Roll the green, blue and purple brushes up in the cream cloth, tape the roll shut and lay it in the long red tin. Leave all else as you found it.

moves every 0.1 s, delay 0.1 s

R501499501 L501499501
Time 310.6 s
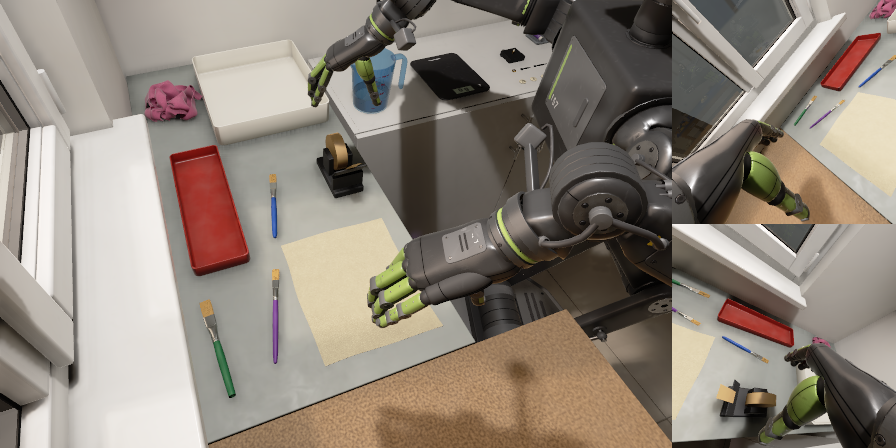C550 R507631437500600500400500503096t515488623i521606624m504606625r487607622l472604602e551602509 L526617320500600500600500496096t515512623i521394624m504394625r487393622l472396602e617594292

R501496501 L501496501
R501489501e500491499 L501488501e500490500
R502481501e500482499 L502481501e500483500
R501478501e500479499 L501478501e500480500
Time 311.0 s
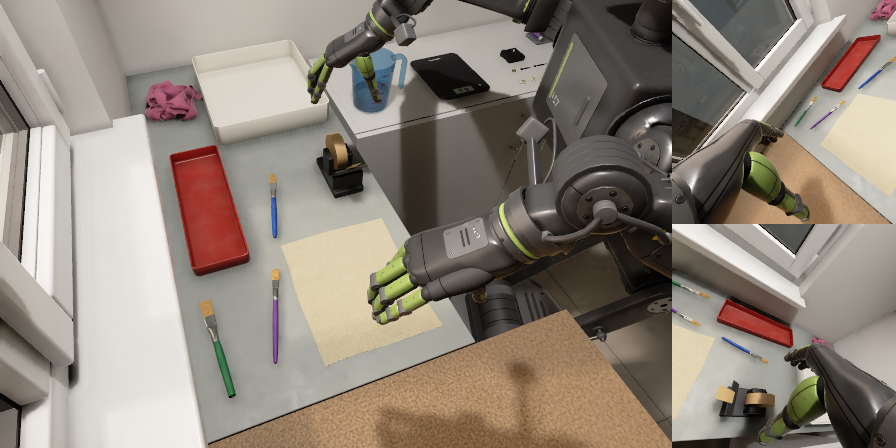C550 R507628437500600500400500503096t515488623i521606624m504606625r487607622l472604602e551601509 L526614320500600500600500496096t515512623i521394624m504394625r487393622l472396602e617592292

R501482501e500482499 L501481501e500483500
R501488501e499488500 L501488501e499489499
hold
hold
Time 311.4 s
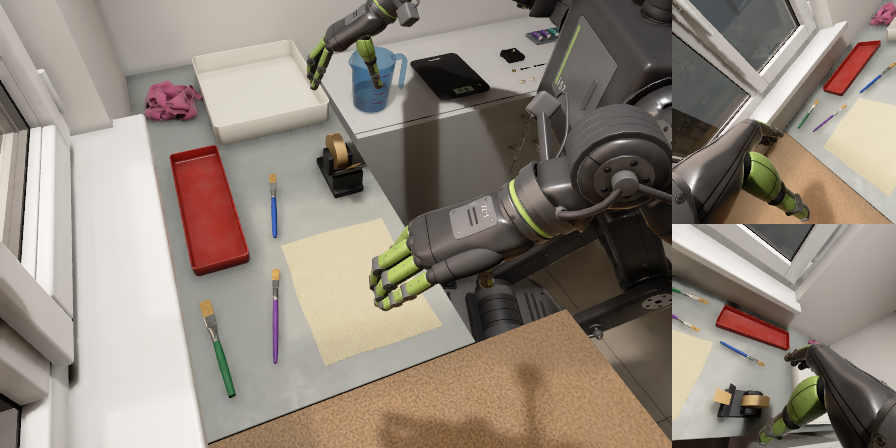C550 R507621437500600500400500503096t515488623i521606624m504606625r487607622l472604602e551593509 L526608320500600500600500496096t515512623i521394624m504394625r487393622l472396602e617585292

hold
hold
hold
hold
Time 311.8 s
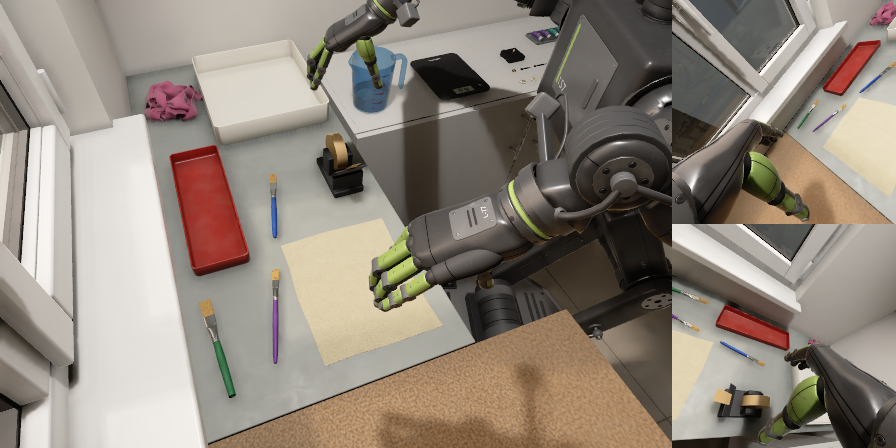C550 R507622437500600500400500503096t515488623i521606624m504606625r487607622l472604602e551593509 L526608320500600500600500496096t515512623i521394624m504394625r487393622l472396602e617585292

L501501500501499500500
L500506497502498500500
L499511494503497500500e499516497
L497516493504496499500e498519497
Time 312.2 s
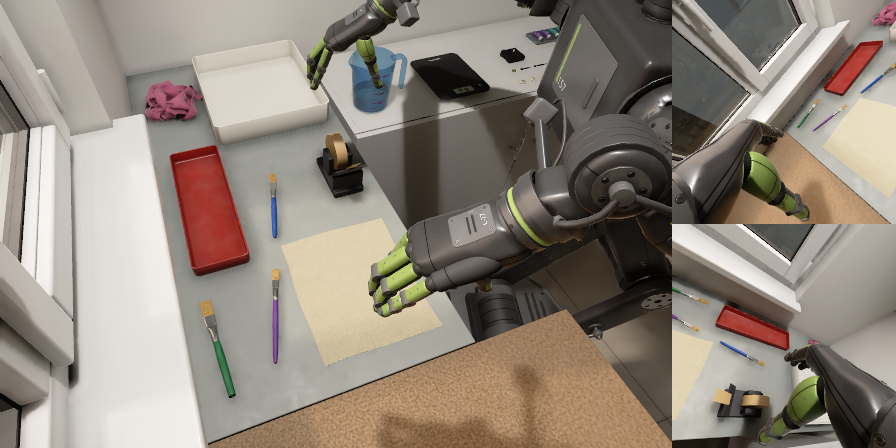C550 R507622437500600500400500503096t515488623i521606624m504606625r487607622l472604602e551593509 L526610319500600502600500498096t515512623i521394624m504394625r487393622l472396602e617587291

L495521494506496499500e495524497
L493527497507496498500e491530498
L489530503507497498500e486534499
L486534510506498497500e480538501
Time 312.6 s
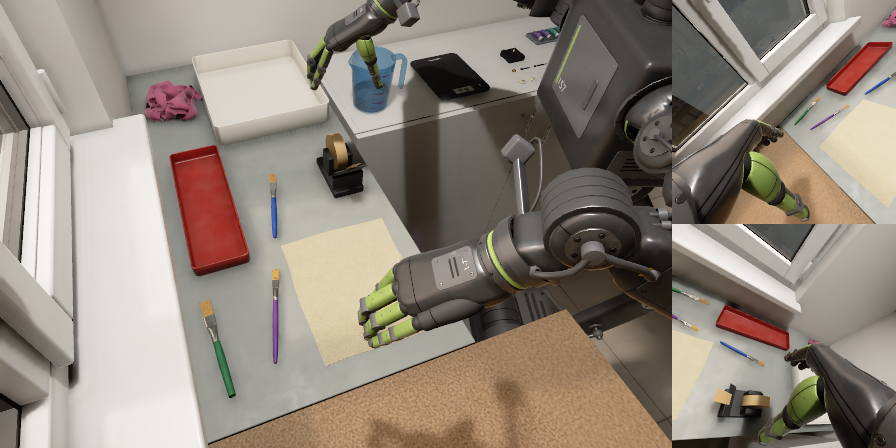C550 R507622437500600500400500503096t515488623i521606624m504606625r487607622l472604602e551593509 L523621317502599512600497504096t515512623i521394624m504394625r487393622l472396602e614597290

L481534520505500497500e474537505
L476533531505502497500e466536509
L473529540503504498500e459530514
L472525549501506498500e456525518
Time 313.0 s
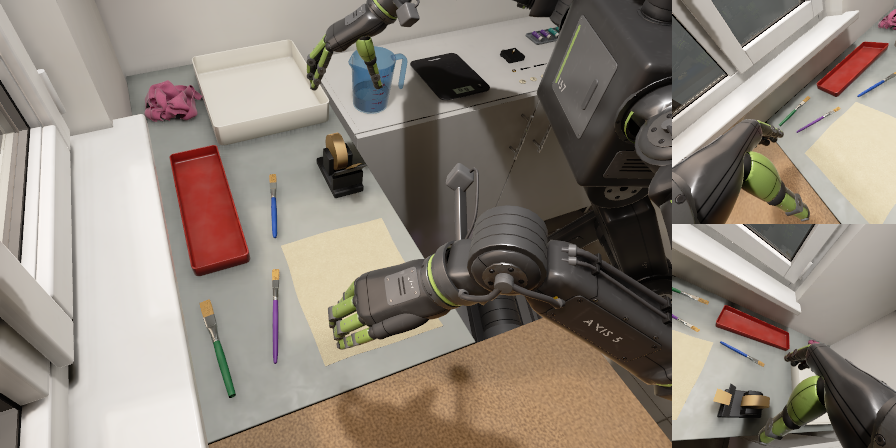C550 R507622437500600500400500503096t515488623i521606624m504606625r487607622l472604602e551593509 L514636327507598520600492503096t515512623i521394624m504394625r487393622l472396602e603613292

L472518556498508499500e453519522
L473511561495509500500e450510526
L475505563493509501500e451502528
L478499562491509503500e453495530
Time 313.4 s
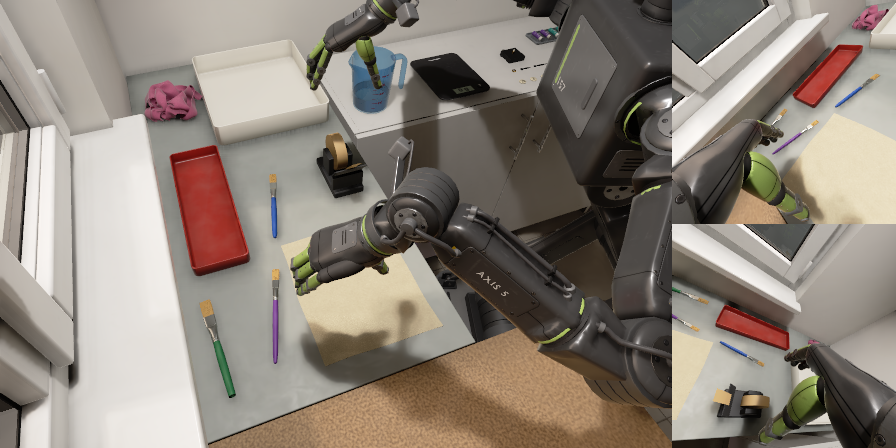C550 R507622437500600500400500503096t515488623i521606624m504606625r487607622l472604602e551593509 L501643352511598514599490491096t515512623i521394624m504394625r487393622l472396602e583621302

R502499501 L482494559490510505500e457489531
L485491555489509506500e462485531
L488489548488508506500e467483530
L491488541489507506500e473482527
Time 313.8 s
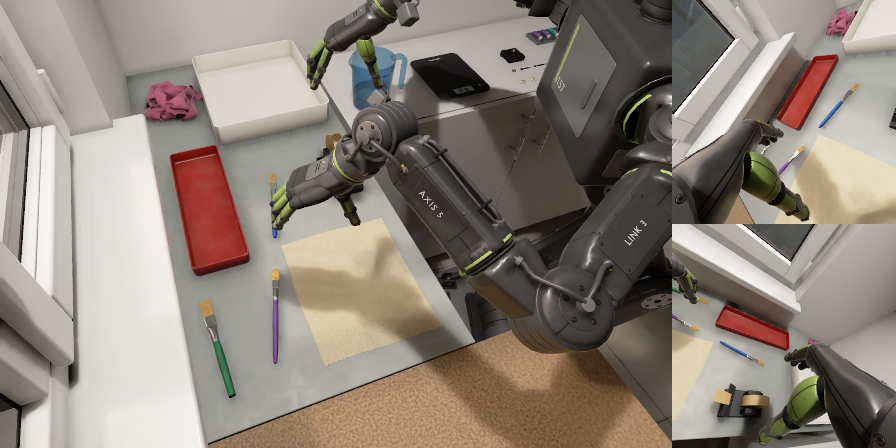C550 R507622437500600500400500503096t515488623i521606624m504606625r487607622l472604602e551593509 L493641376506600497597494478096t515512623i521394624m504394625r487393622l472396602e564617315

L494488534490505507500e478484525
L496489527492504506500e484485520
L498492519494503505500e488488516
L499494511496502503500e494492508
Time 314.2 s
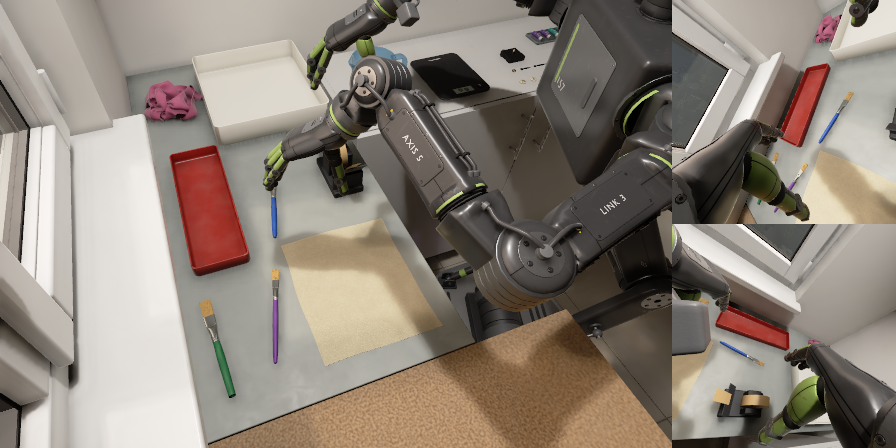C550 R507622437500600500400500503096t515488623i521606624m504606625r487607622l472604602e551593508 L489637389496598483596499471096t515512623i521394624m504394625r487393622l472396602e554609326

L500497505
hold
hold
L502499501
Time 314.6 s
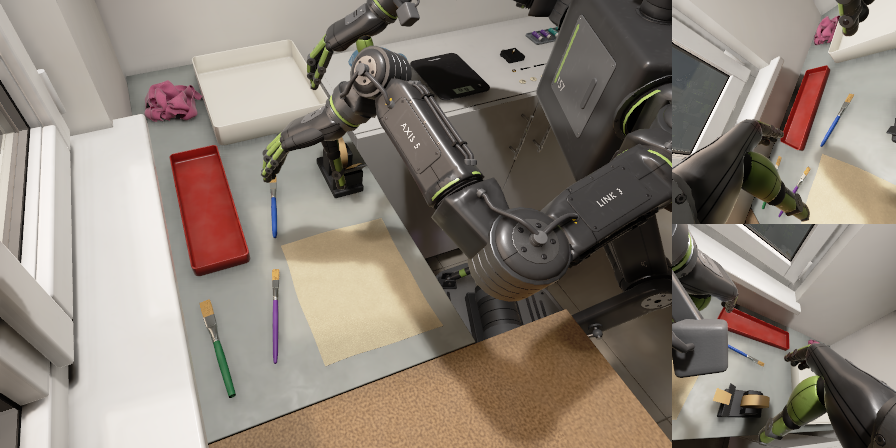C550 R507622437500600500400500503096t515488623i521606624m504606625r487607622l472604602e551593509 L489636391494598480595500470096t515512623i521394624m504394625r487393622l472396602e553607328

hold
B503499505
B509496518
B518492535
B527489550
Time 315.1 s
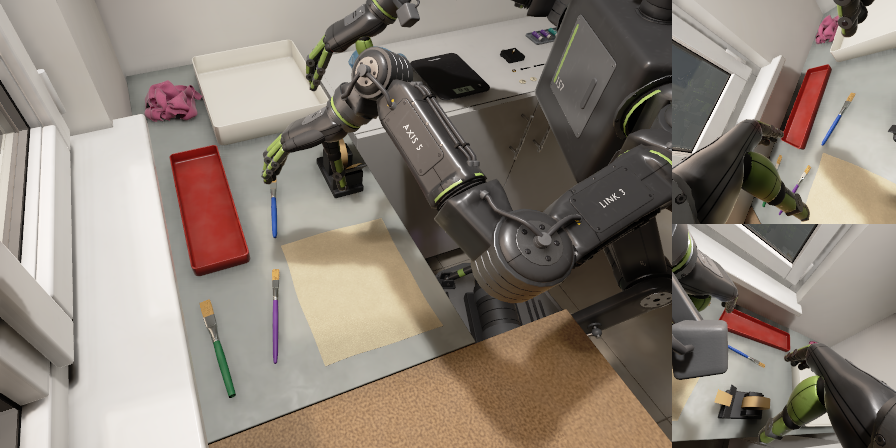C550 R506621435500600500400500501096t515488623i521606624m504606625r487607622l472604602e548593508 L489636388494598480596500472096t515512623i521394624m504394625r487393622l472396602e553607327

B533486560
B536485565
B536486566
B533487562
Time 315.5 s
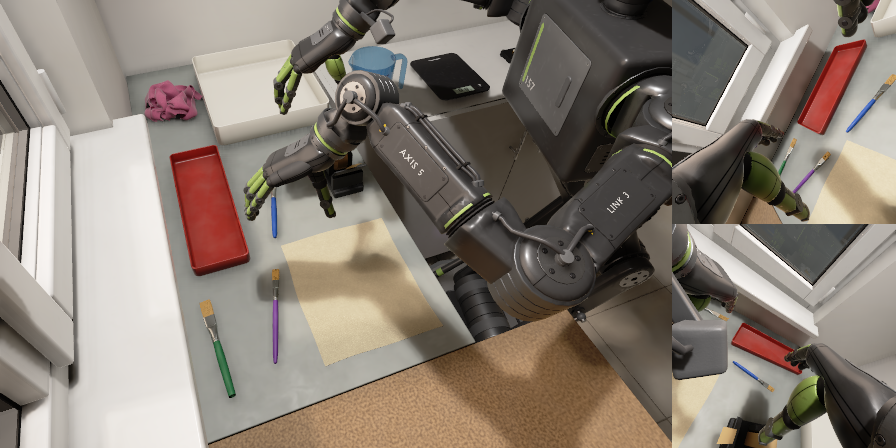C550 R491622419501600500401501484096t515488623i521606624m504606625r487607622l472604602e521593497 L483636370498598480599499489096t515512623i521394624m504394625r487393622l472396602e557607321

B527489552
B520492539
B512495522
hold
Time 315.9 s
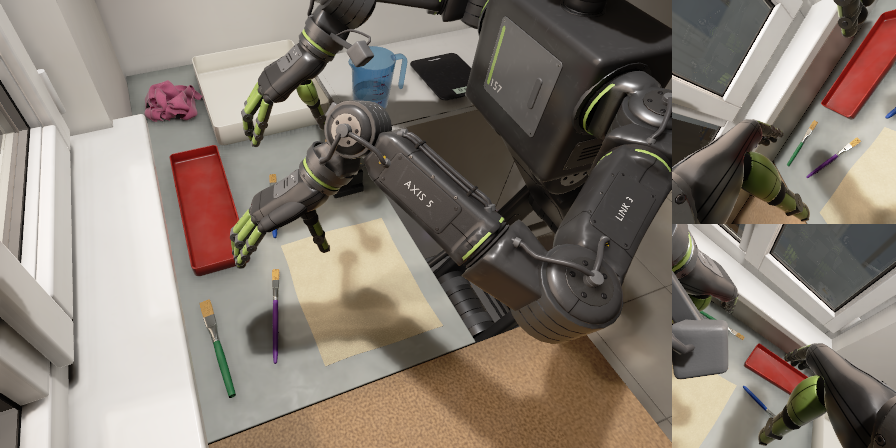C550 R482622401501600500405501468096t515488623i521606624m504606625r487607622l472604602e499593484 L481636352502598480600499505096t515512623i521394624m504394625r487393622l472396602e563607315

hold
hold
L500499500
hold
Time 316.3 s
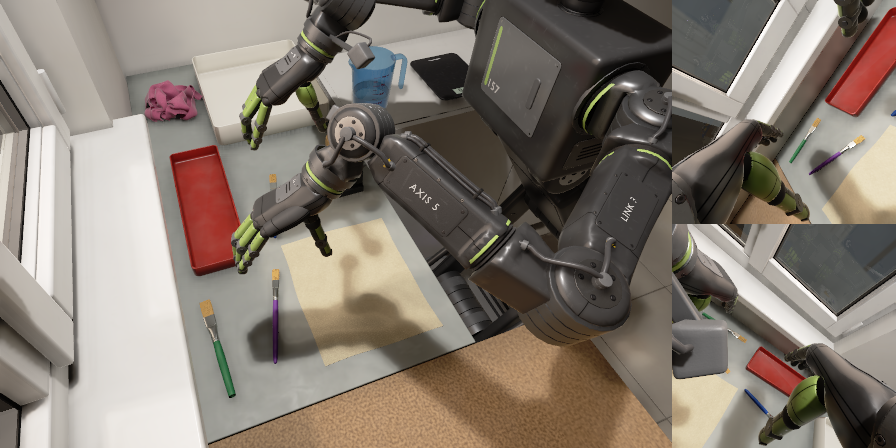C550 R482621400500600500405500467096t515488623i521606624m504606625r487607622l472604602e497593483 L482636351501598480600500506096t515512623i521394624m504394625r487393622l472396602e563607315

hold
hold
hold
hold
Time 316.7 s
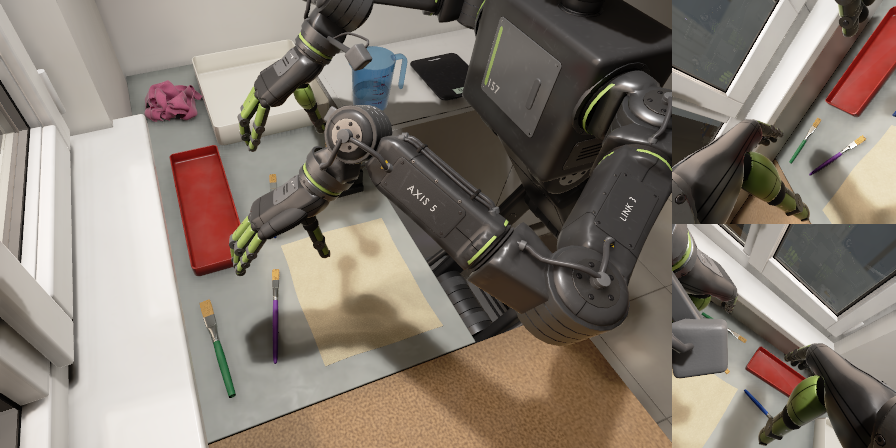C550 R481622400501600500405501467096t515488623i521606624m504606625r487607622l472604602e497593483 L481636350502598480600499506096t515512623i521394624m504394625r487393622l472396602e563607315

hold
hold
Li498500500m500512501r500507501l500501500
Li496500500m500543488r500533498l502518507
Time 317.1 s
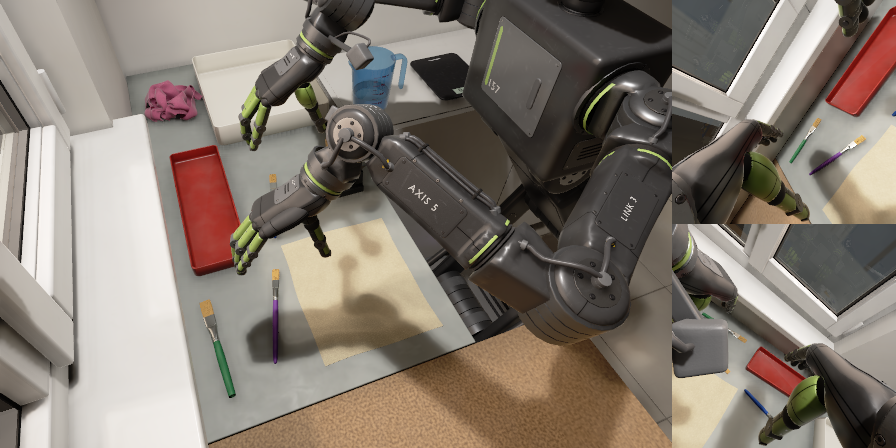C550 R482622400500600500405500467096t515488623i521606624m504606625r487607622l472604602e497593483 L481636350502598480600500506096t515512623i521394624m504394625r487393622l472396602e563607315

Li495500500m501559464r502561474l505549500
Lm502545454r502555453l507563475
Li498500500m502520465r504531452l505544455
L501499501r502506471l503516461
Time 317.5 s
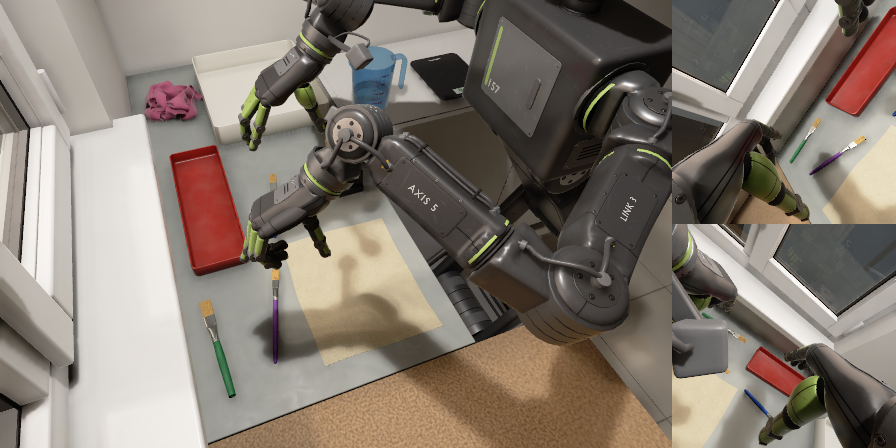C550 R482622400500600500405500467096t515488623i521606624m504606625r487607622l472604602e497593483 L481636350502598480600500506072t515512623i516396624m505454586r490457587l477456593e563607315

Lm501502493r500501491l501501481
Lm500501495r500500494l501500493
Rm500499500 Ll501500495
Ri498500500m500488501r500494501l500499500 Lr500500498l501500498
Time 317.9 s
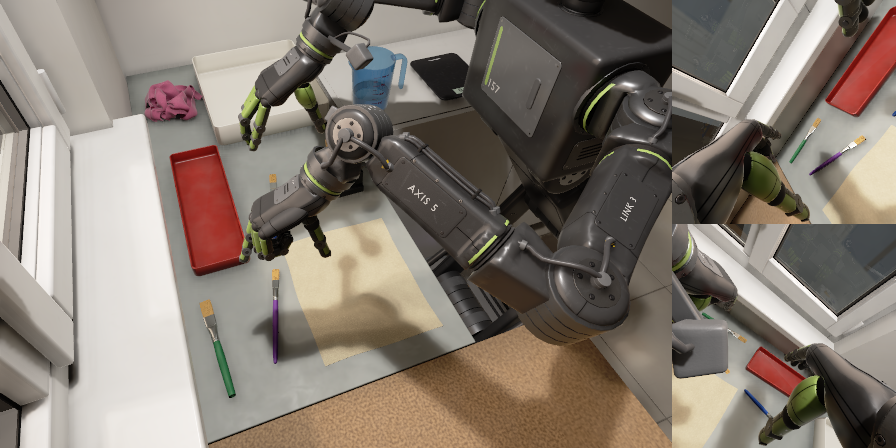C550 R482622400500600500405500467096t515488623i521606624m504606625r487607622l472604602e497593483 L481636350502598480600500506072t515512623i516395624m506457575r490460568l479462562e563607315

Ri496500500m500457488r500467498l502482507 Lr500500499l500500499
Ri495500500m502442464r502438474l505451500
Rm502456454r502444453l507437475
Ri498500500m502480465r503469451l505456455
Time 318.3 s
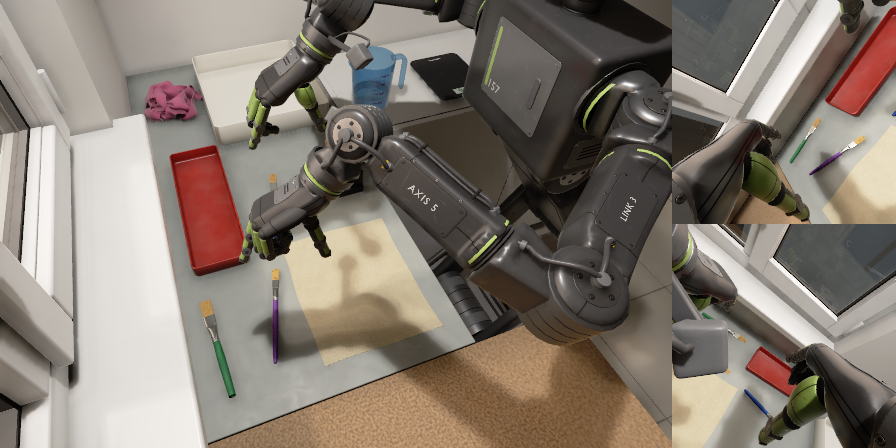C550 R482622400500600500405500467076t515488623i517605624m505554603r487556609l474569608e497593483 L481636350502598480600500506072t515512623i516395624m506457574r490460566l479461560e563607315

Rl503483458
Rm500498493r500499491l500499479
Rm500499495r500500498l501500496
R503498506500499500500t500510501i500490501r500500496l501501498 L500504501t500490501i500510501
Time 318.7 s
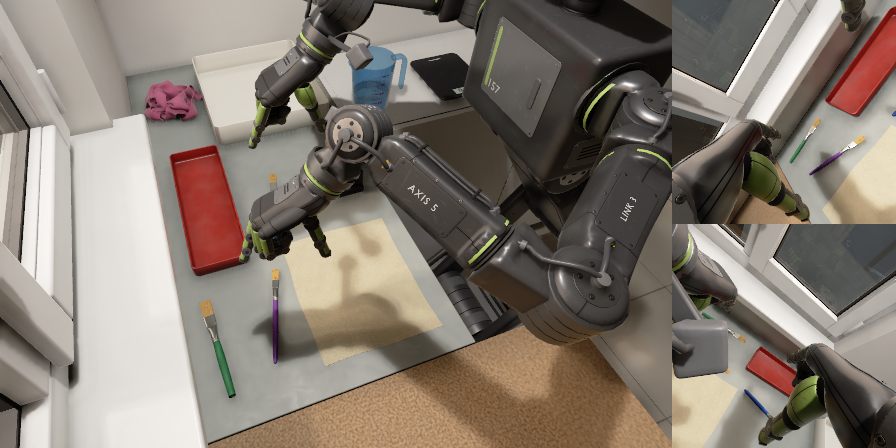C550 R482622400500600500405500467072t515488623i516605624m506544577r490540570l478538562e497593483 L481636350502598480600500506072t515512623i516395624m506457574r490460566l479461560e563607315

R508496515500497501500t500512501i500489501 L498516500t500488501i500511501
R514493527499495502500t500513501i500487500 L495529499t500487501i500513500
R519490539499492502500t500510497i499487490l500500499 L492541498t500490497i499513490
R522488546499490502500t500511490i500486484 L491548498t500489491i500514484
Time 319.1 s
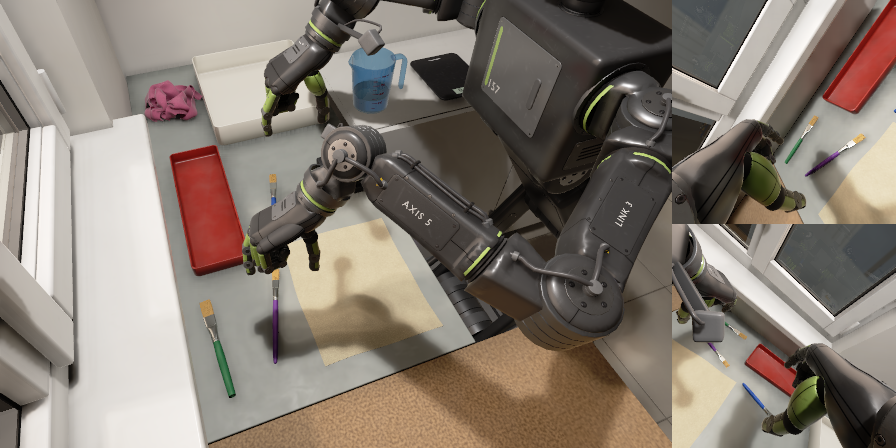C550 R486620408498600499408498462052t515501624i516592625m506543574r490540566l479539560e498593489 L479645350502598480600500506052t515499624i516408625m506457574r490460566l479461560e563611315

R523488548499490502500t501513483i501488484 L491552498t501487483i501512484
R524488547499490502500t501509485i502490491 L491550498t501491485i502510491e499520506
R524488547499490502500t501511491i501497497 L492545497t501489490i501504497
R523488545499491502500t499504497i500495500 L493536497t499496497i500505500
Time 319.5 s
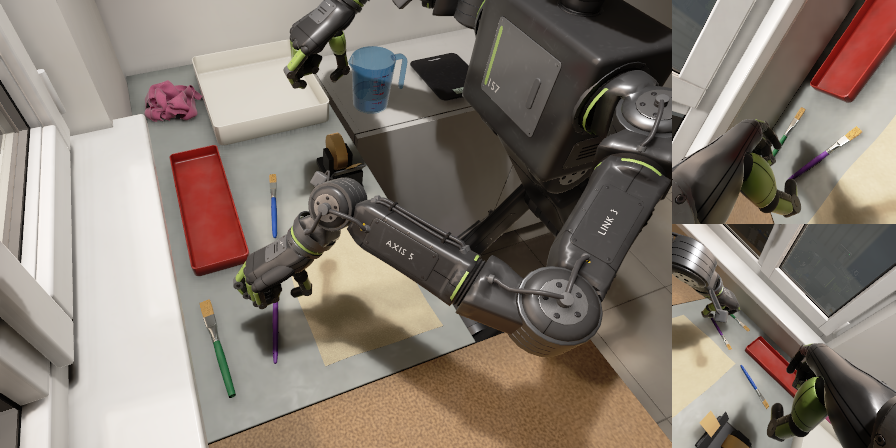C550 R495615428495600497414494449029t517515608i517575608m506543574r490540566l479539560e503594510 L475668349502598480600499506029t517485608i517425608m506457574r490460566l479461560e563621317

R521490541499491501500t500505499 L496527499t500495499
R517491533500492501500t500500499i500498499 L498515499t500499499i500502499
R513493523500495500500t501507498i501493497m500500498r500501498l500500498 L500506499t501493498i501507497m500500498r500500498l500499498
R508495514500497500500t500499500i500498500m501500500r500501500l501500500e514499516 Lt500501500i500502500m500499500r500501500l500500499
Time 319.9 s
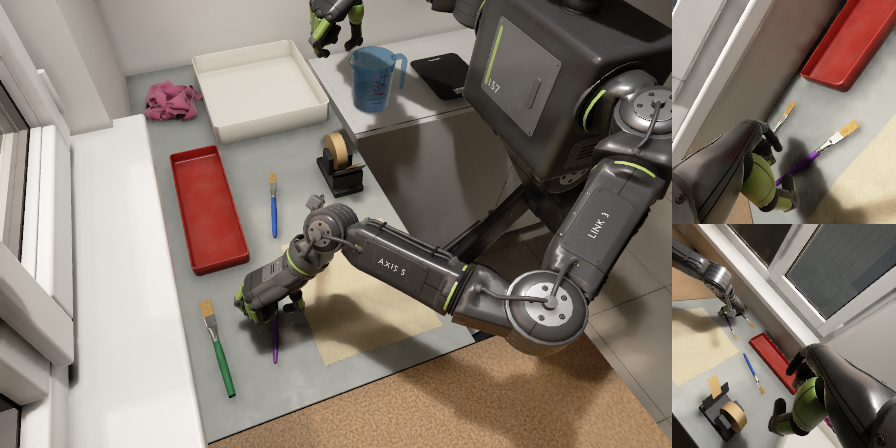C550 R503611444493600495421491439022t516520606i517572607m506543574r490540566l479539560e514596530 L473678348502598479600500506022t516479606i517429607m506457574r490460566l479461560e563626319

R504497505t500505499i501494499m500500498r500501498l500500499e507499509 Lt500496499i501506499m500500498r500500498l501500498
R502499501t500499501i499503502m500500501r500500501l500500501e502499502 Lt500501501i499496502m500500501r500500501l501500501
Lm500500501
Ll500500501
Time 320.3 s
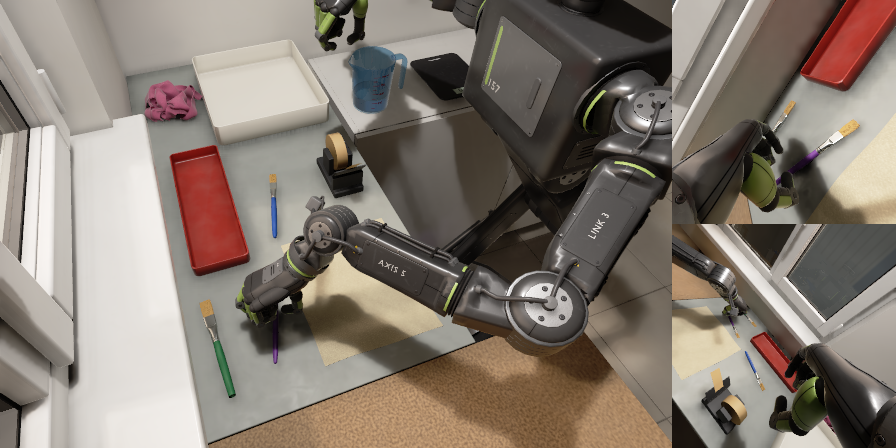C550 R504611447493600495422491438017t517523606i517568607m506543573r490540565l478539559e518596535 L473678348502598480600500506018t517477606i517431607m506457573r490460565l479461559e563626319

Ri500502500
hold
R502498499 L502498500
R502497499 L502497500
R502498500
hold
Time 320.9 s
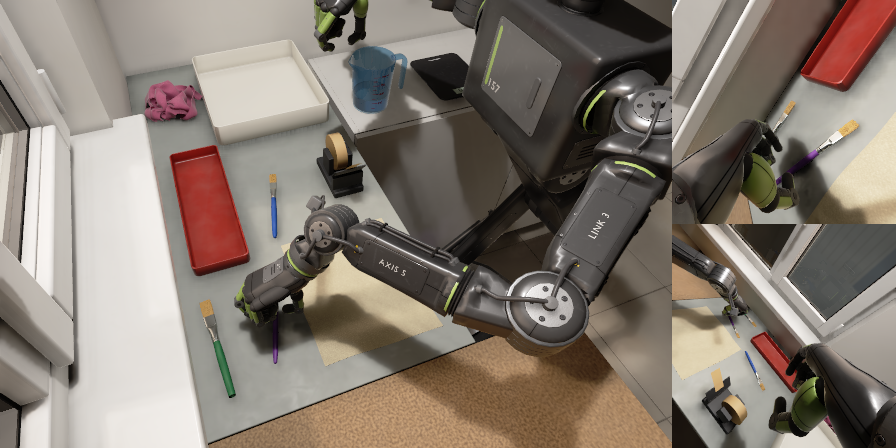C550 R504610447493600495422491438020t517522606i517572608m506543574r490540566l478539559e518595534 L473678348502598480600500506020t517477606i517428608m506456574r490460566l479461560e563626319

hold
L500508500
L498516499
L497518499500501500500
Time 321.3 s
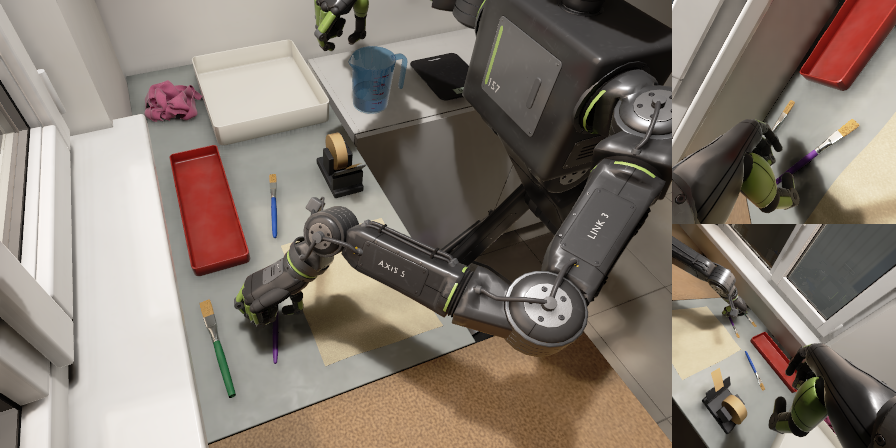C550 R505610447493600495422491438020t517522606i517572608m506543574r490540566l478539559e518595534 L473680348502598480600499506020t517477606i517428608m506456574r490460566l479461560e563627319

L497515499499502501500
L499512500
L501508500
L501505500
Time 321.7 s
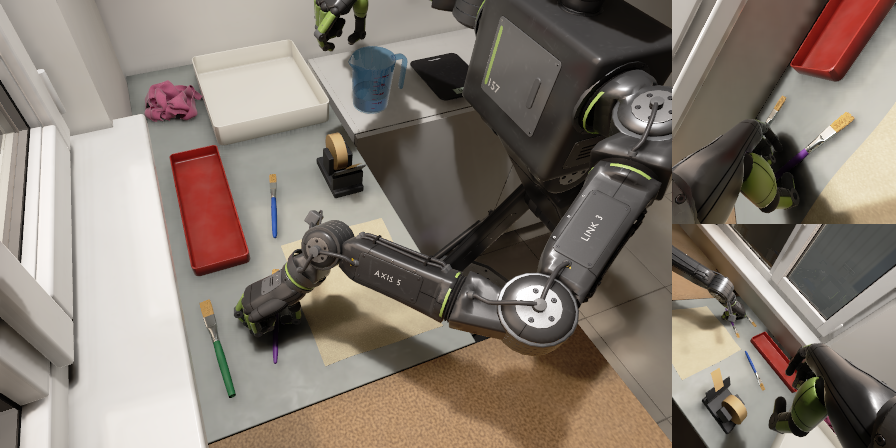C550 R505610447493600495422491438020t517522606i517572608m506543574r490540566l478539559e518595534 L472687348501598479600500504020t517477606i517428608m506456574r490460566l479461560e563630321

L501504500
L502503500
L502503500
hold
hold
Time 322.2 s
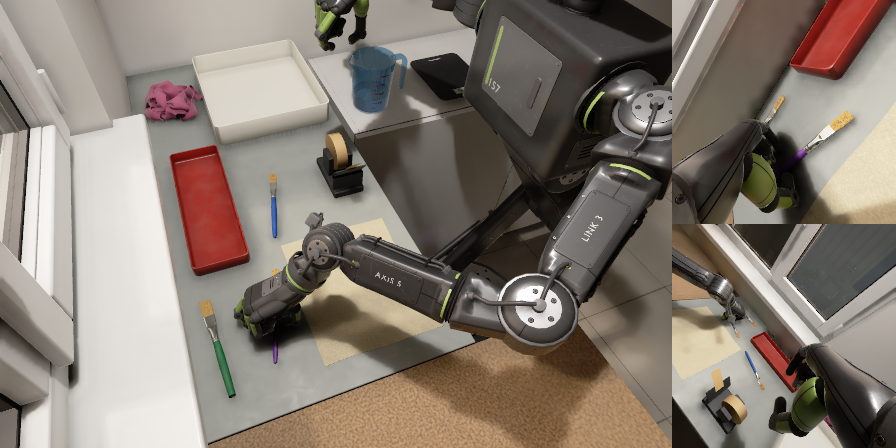C550 R505610447493600495422491438020t517522606i517572608m506543574r490540566l478539559e518595534 L471687348500598479600501505020t517478606i517429607m506456574r490460566l479461560e563631321

L502501500t501495500i501504501
L502500500
Li501505500
L503500501t500498500i500505500
Li500505500
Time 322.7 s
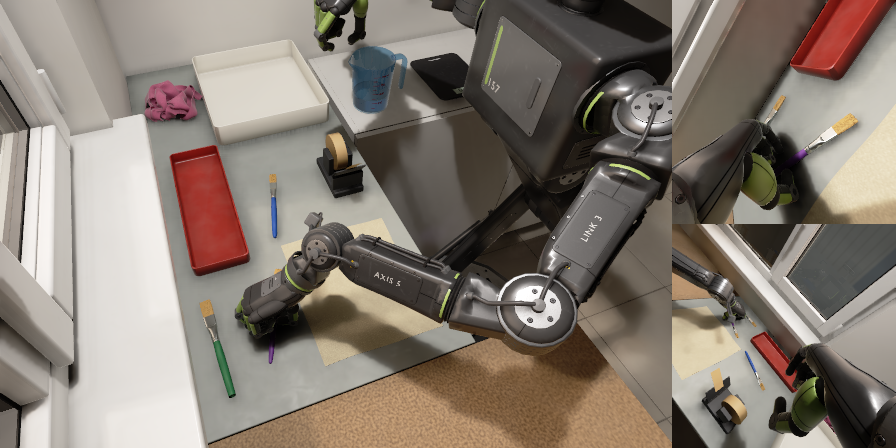C550 R504611447493600495422491438020t517522606i517572608m506543574r490540566l478539559e518595534 L471687348500598479600501504013t517473606i518433607m506456574r490460566l479461560e563631321

Lt500499500i500504501
Lt500498500i500504501
L501500499t500497500i500504501
Lt500496500i500505500
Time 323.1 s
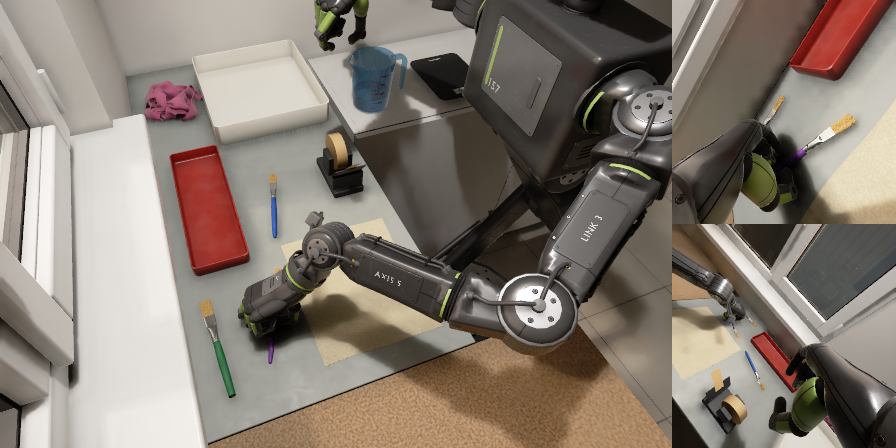C550 R505610447493600495422491438020t517522606i517572608m506543574r490540566l478539559e518595534 L472687348500598479600500504009t517471606i518438608m506456574r490460566l479461560e563631321

Lt500496500i500505500
Lt500496500i500505500
L502500500t500497500i500505500
L502498500
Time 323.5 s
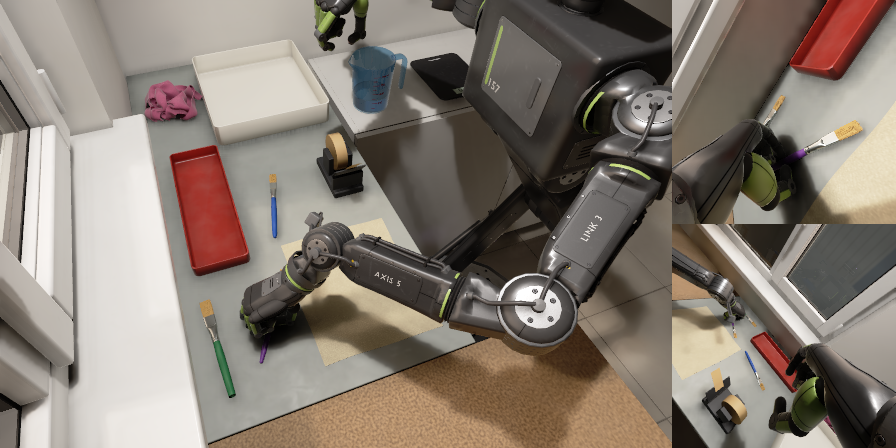C550 R505610447493600495422491438020t517522606i517572608m506543574r490540566l478539559e518595534 L472687348501598479600500504002t517467607i518443608m506456574r490460566l479461560e563631321

L502496500t500500499i500501499
L501494499t501498498i501503498m500500498r500500498l500500498
L501491499t501496497i501504497m500500497r500500497l501500497
L501489500t500498499i500502499m500500497
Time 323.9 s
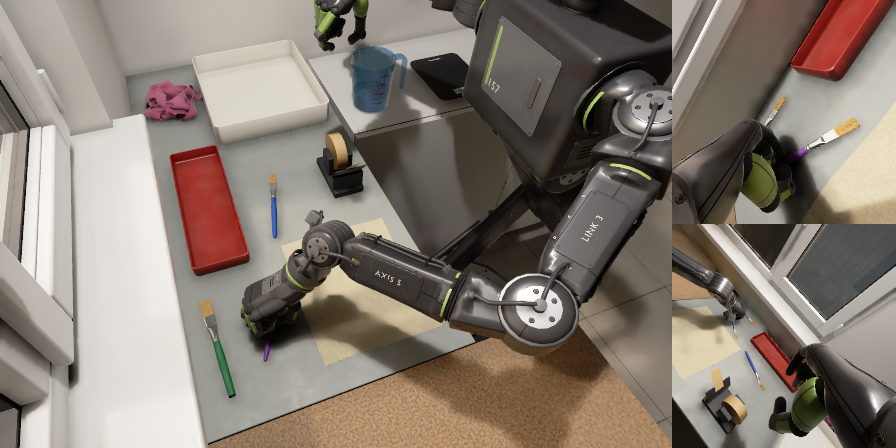C550 R505610447493600495422491438020t517522606i517572608m506543574r490540566l478539559e518595534 L472686348501598479600500505001t518466606i519444607m506456573r490460565l479461559e563630321

L501488500i500503499m500500497r500500497l501499497
Lm500500497r500500497
L501497500m500500497
Lm500500497r500499498l500499499
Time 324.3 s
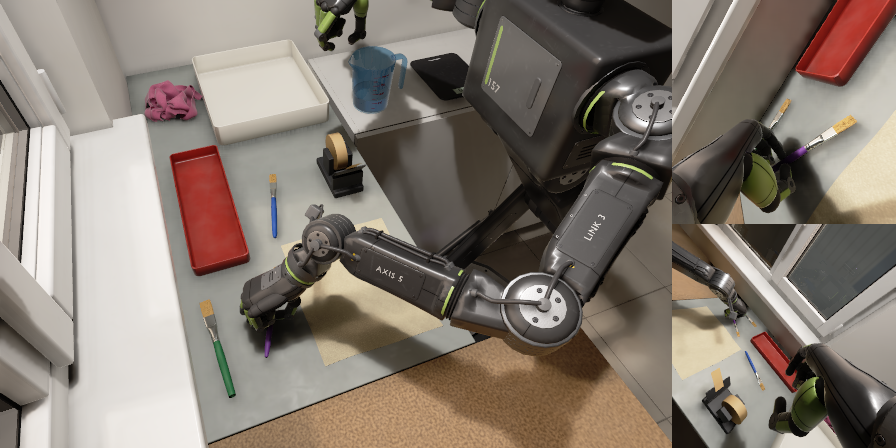C550 R505610447493600495422491438020t517522606i517572608m506543574r490540566l478539559e518595534 L472682348501598479600500505001t518466606i519444608m506456569r490460561l479460555e563629320

hold
L500498500m500500499
L498496500501502500500i500501500m500500501r500501500e498494499
L496492500501505500500t500501500i500499500r500501501l500501501
L494490499500506500500t500504500i500497500
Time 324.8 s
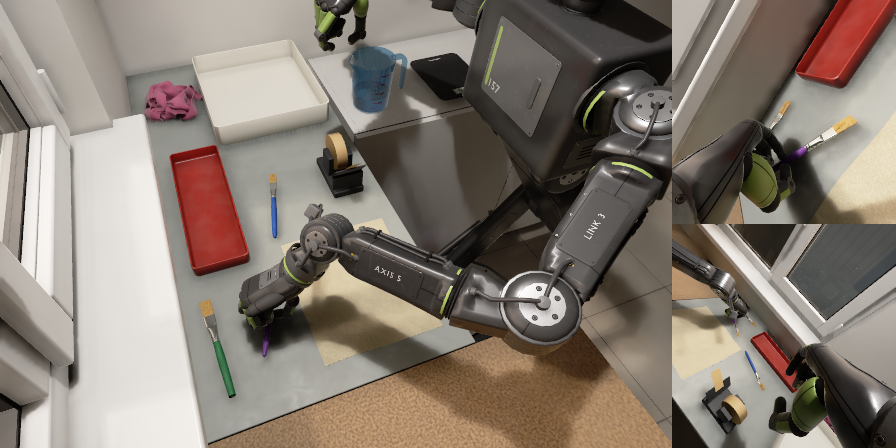C550 R505611447493600495422491438020t517522606i517572608m506543574r490540566l478539559e518595534 L471682348500598479600500502001t518466606i518444608m506456567r490460560l479459554e562628320

L494490499500507500500t500506500i499495499
L495491500500506500500t499510501i498486500m500500502r500500502l500500502
L496493500500504501500t499509502r500500503l501501502
Lt499506501i499491500m500500505r500499503l501501503
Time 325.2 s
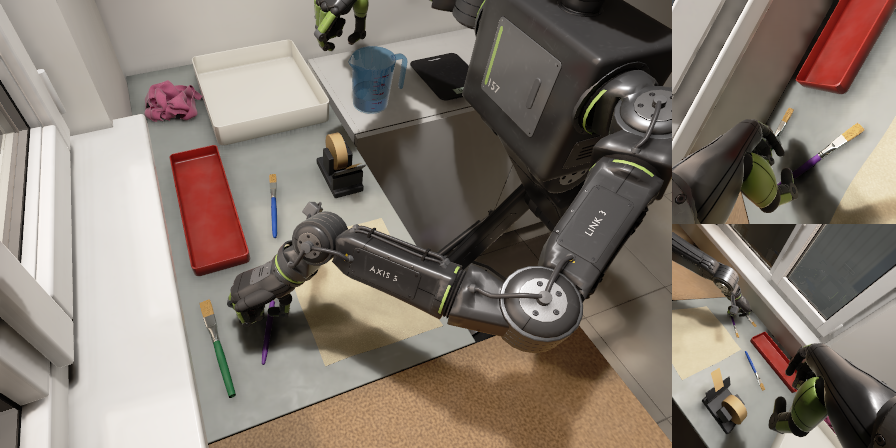C550 R505610447493600495422491438020t517522606i517572608m506543574r490540566l478539559e518595534 L468678348499598479600500493014t517474606i517434608m506456569r490460562l478460556e561625320

L501498500500501500500t500502500r500500502l500500502
Lm500500504r500500502l500500502
Lt500500499
L502501499
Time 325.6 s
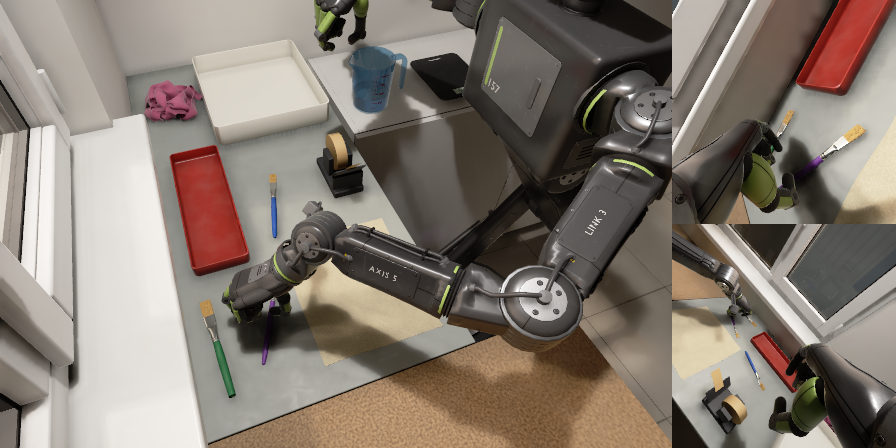C550 R505610447493600495422491438020t517522606i517572608m506543574r490540566l478539559e518595534 L468678348498598479600500492020t517478607i517428608m506456574r491460565l479461559e561625320

L503510499
L504519500500499500500
L504519500
L504514500
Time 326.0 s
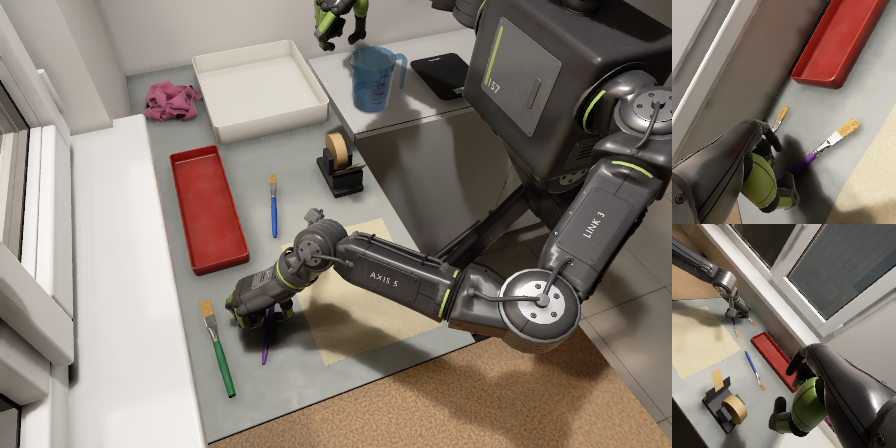C550 R505610447493600495422491438020t517522606i517572608m506543574r490540566l478539559e518595534 L469683348499598479600500493020t517478606i517428608m506456574r491460566l479461559e562627321

L503510500
L502508499
hold
L501501500
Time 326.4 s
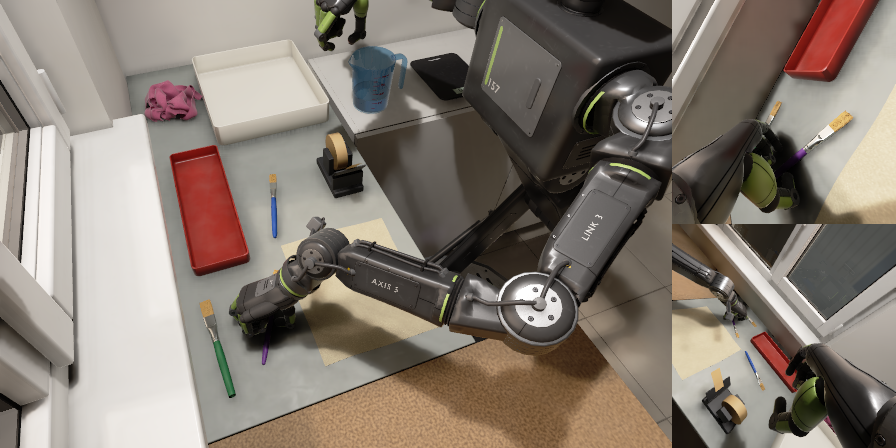C550 R505610447493600495422491438020t517522606i517572608m506543574r490540566l478539559e518595534 L469687348498598479600500493020t517478606i517429607m506456574r491460566l479461559e562630321

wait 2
Lt500495500i500504501
L502500500
Li500505500
Li501505500
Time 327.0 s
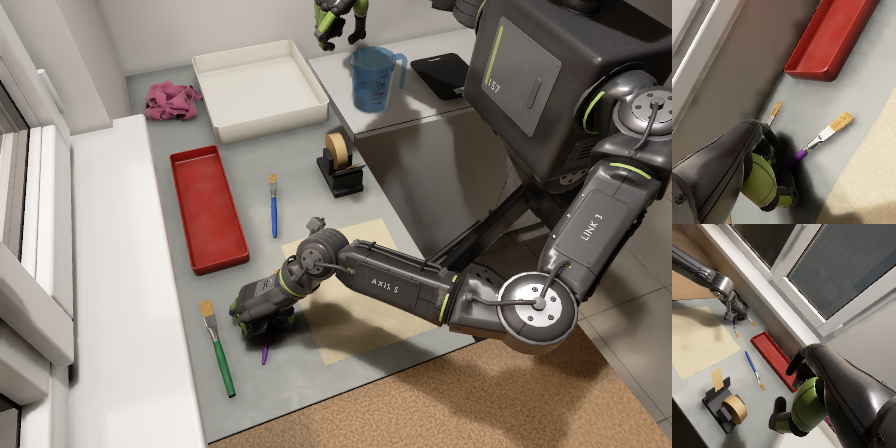C550 R505610447493600495422491438020t517522606i517572608m506543574r490540566l478539559e518595534 L469687348498598479600501493016t517474606i517431608m506456574r491460566l479461559e562630321

Lt501499500i501505500
Lt501498500i501504500
Lt500497500i500504501
Lt500497500i500504501
